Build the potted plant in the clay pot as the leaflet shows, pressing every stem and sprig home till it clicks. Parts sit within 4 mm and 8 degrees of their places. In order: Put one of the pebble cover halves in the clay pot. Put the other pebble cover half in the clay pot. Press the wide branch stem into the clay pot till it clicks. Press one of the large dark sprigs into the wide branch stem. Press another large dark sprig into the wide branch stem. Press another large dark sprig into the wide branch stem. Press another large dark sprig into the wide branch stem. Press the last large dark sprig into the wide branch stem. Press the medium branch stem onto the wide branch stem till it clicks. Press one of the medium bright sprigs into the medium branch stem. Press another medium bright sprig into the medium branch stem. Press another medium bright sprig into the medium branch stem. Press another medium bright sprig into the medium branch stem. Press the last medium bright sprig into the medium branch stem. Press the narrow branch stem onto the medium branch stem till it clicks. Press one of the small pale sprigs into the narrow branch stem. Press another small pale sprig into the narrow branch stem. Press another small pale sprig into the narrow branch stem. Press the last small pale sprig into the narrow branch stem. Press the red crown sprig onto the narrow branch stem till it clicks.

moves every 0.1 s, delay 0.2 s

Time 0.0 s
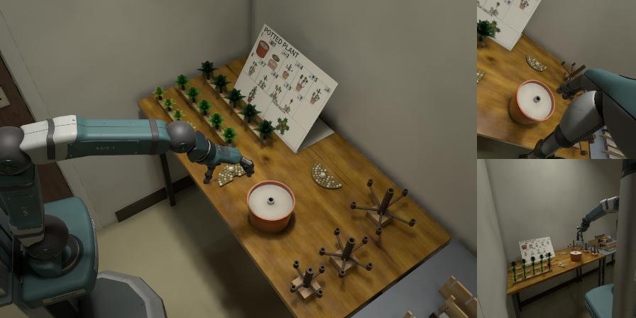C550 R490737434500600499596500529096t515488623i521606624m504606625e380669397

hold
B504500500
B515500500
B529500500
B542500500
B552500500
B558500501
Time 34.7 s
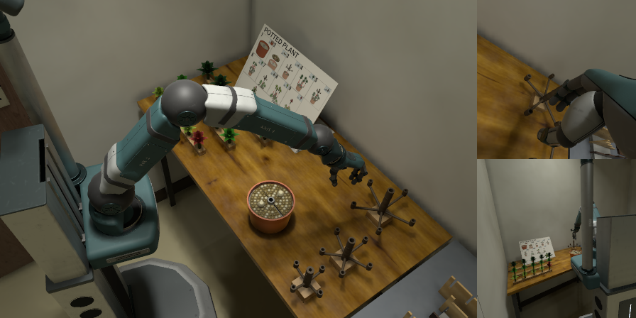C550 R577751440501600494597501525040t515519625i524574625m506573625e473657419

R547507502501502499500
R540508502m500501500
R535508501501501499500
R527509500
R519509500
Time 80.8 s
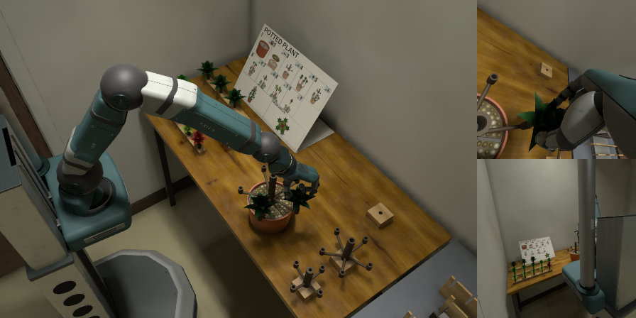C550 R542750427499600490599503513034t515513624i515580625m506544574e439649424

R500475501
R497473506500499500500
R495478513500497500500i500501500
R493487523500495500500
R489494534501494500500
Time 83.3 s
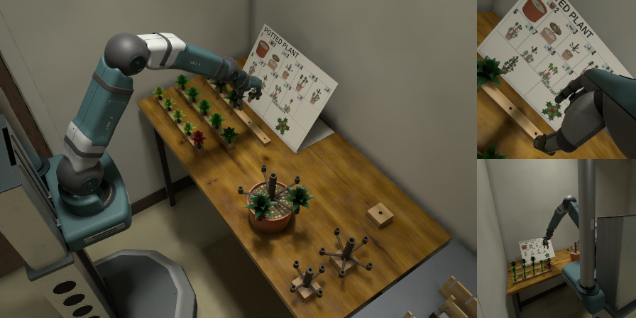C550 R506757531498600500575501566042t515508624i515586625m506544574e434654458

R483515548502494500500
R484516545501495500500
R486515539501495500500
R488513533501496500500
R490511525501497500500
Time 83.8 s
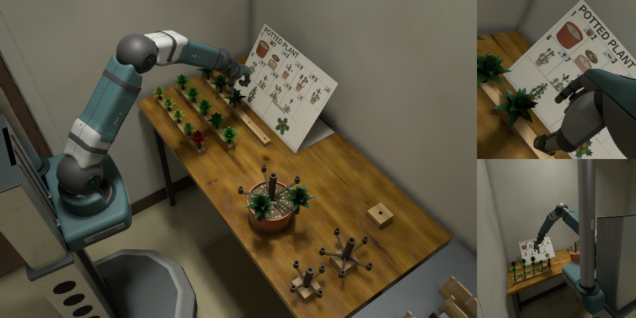C550 R497766556497600502567501574042t515508624i515586625m506544574e435665472

R493510518501498500500
R496506511
hold
hold
hold
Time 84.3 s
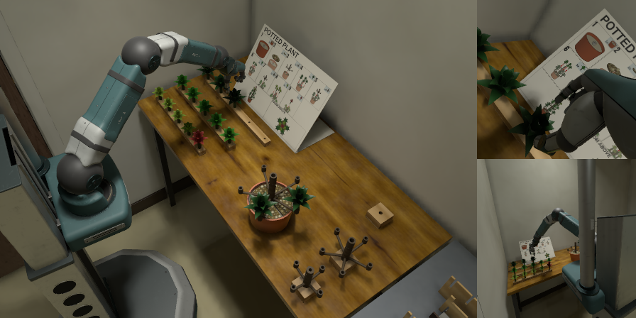C550 R493771567496600503564500577042t515508624i515586625m506544574e436672480

R500507499
R500515499
R500519499
R500519500
R500516500
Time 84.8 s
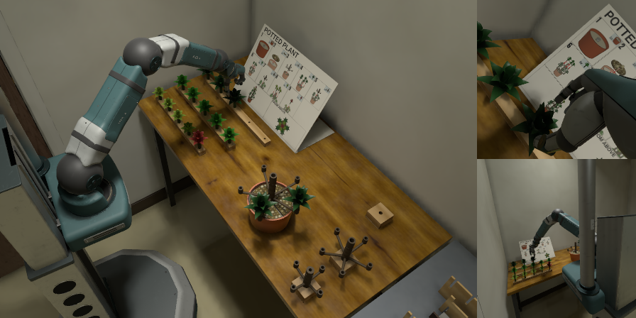C550 R493775566496600503564500577042t515508624i515586625m506544574e436673481

R500512500
R500506500
hold
hold
Rt500506500i500495500
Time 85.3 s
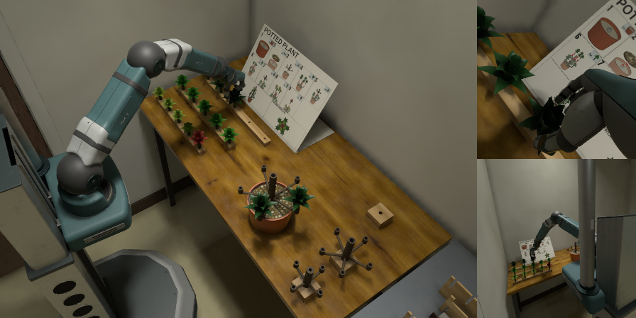C550 R493781567496600503564500577042t515508624i515586625m506544574e438677483

hold
Ri500495500
Rt500504500i500495500
Rt500503500i500495500
Rt500503500i500495500
Rt500503500i500495500
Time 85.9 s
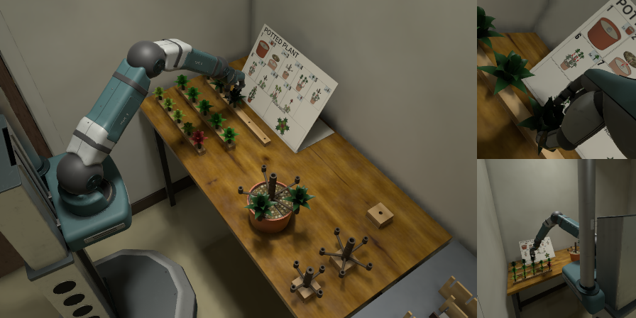C550 R493781566496600503564500577032t515514624i515579625m506544574e438677483

Rt500504500i500495500
Ri500495500
Rt500504500i500495500
Rt500504500i500495500
Rt500504500i500495500
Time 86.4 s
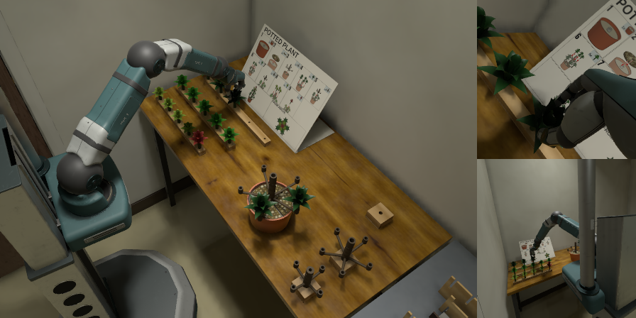C550 R493781566496600503564500577023t515519624i515571625m506544574e438677483

Rt501507499i501492498
Rt502524494i503477492m500500497
Rt504539486i506464483
Rt505542482i507461480m500500497
Rt505542482i508460480m500500497
Rm500500497
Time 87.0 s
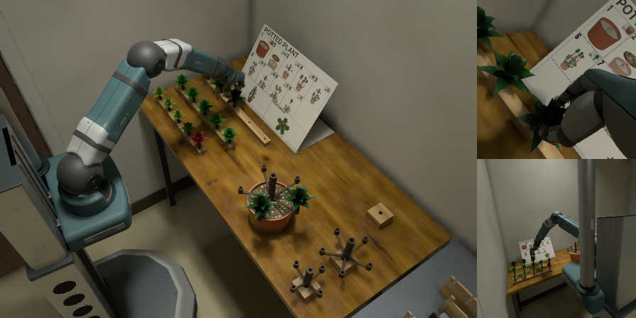C550 R493781566496600503564500577017t515523624i515566625m507544572e438677483

Rm500500497
Rt503535487i507464484m500500497
Rt502527491i505470489m500500497
R500498499t501520494i504477492m500500497
R500489499t501518495i501479493m500500497
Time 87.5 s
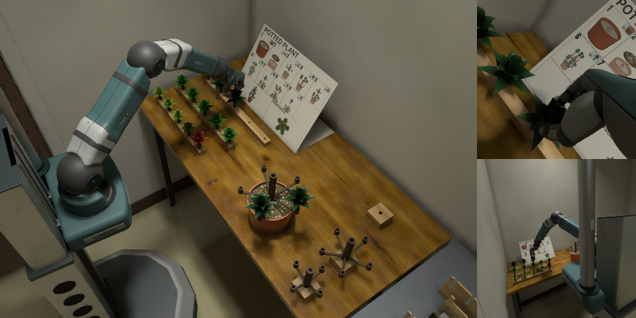C550 R493781566496600503564500577016t515524624i515567625m507544567e438677483

R501479498m500500497
R503474492500501500500
R507473484500503500500t503520495m500501499
R512473473500505500500
R516475464499506500500
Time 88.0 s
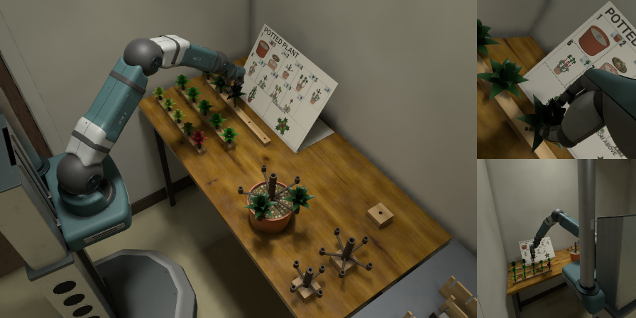C550 R494774565497600503564500577017t514523624i515567625m507544563e436672480

R519477459499507500500t503522494i504478493
R520479456499508500500t503527492i505474490
R521480455499508500500t503531490i505470488
R521482454499508500500t504535487i505466485
R521483453499509500500t505538485i504463482
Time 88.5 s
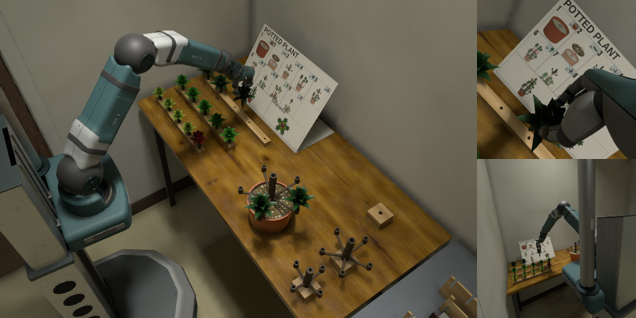C550 R502761546497600503573500569018t515523624i516567625m507545563e435661467

R522484453500509500500t507542482i504460479
R522485453499509500500
R522486452499509500500
R522487451499509500500
R523487451499510500500
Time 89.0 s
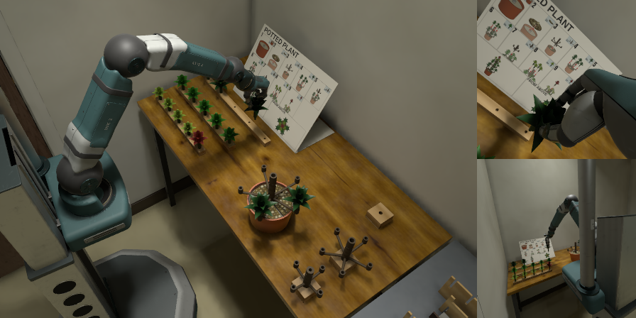C550 R513752522497600504583500556017t515524624i515566625m507545563e434653454

R523488451500510500500
R522489451500510500500
R522489450499510500500
R522490450499510500500
R522492451499510500500
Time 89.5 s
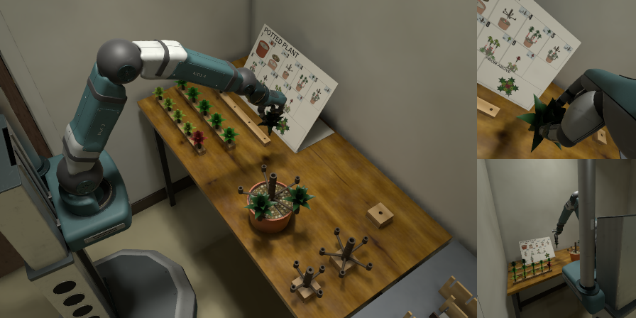C550 R525745496498600504592500540017t515524624i515566625m507545563e433649444

R522493450499510500500
R522495452499509500500
R520497456500509500500
R516499462500508500500
R514501467500506500500
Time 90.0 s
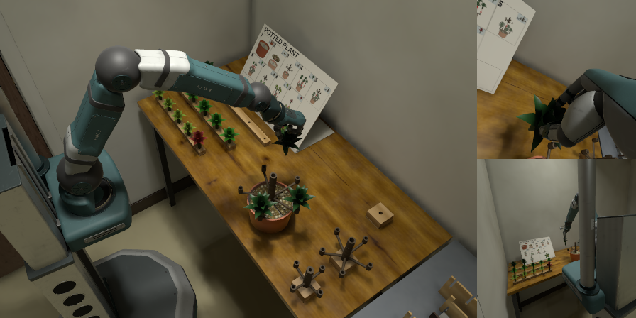C550 R537741471498600504597501523017t515524624i515566625m507545563e435648436

R511504474499504500500t504539484i507463482
R508505481499503500500t503532488i506469486m500501499
R504503490t502525492i504475491m500501498
R501501496500501499500t502519495i503481494
Rm500499500
